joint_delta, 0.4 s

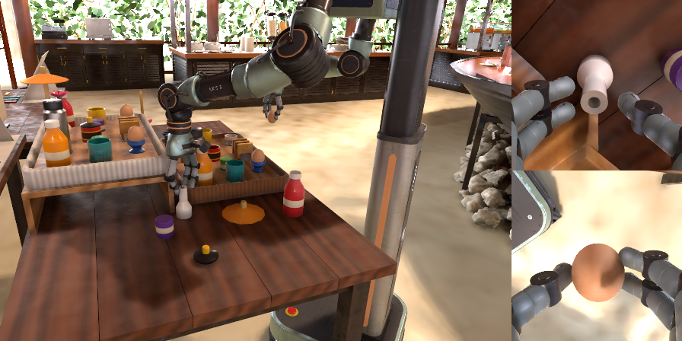R joints 4 1 92 1 -95 30, 441 -239 886, 0 0 -100, 87 -49 0, 35, tips 0 -26 144, 12 25 147, -12 26 147. L joints -13 40 87 40 -75 -86, 340 472 850, 0 0 -100, -10 99 0, 35, tips 0 26 145, 12 -26 146, -12 -25 146. Torso joints 890. Base. Camera -263 1174 1259, 45 -81 -37, -87 -49 3

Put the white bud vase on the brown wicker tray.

R500500501500500500486t500506498i500495499m500495499 L505485477488519486499t500498500i500502500m500502500 B500500500
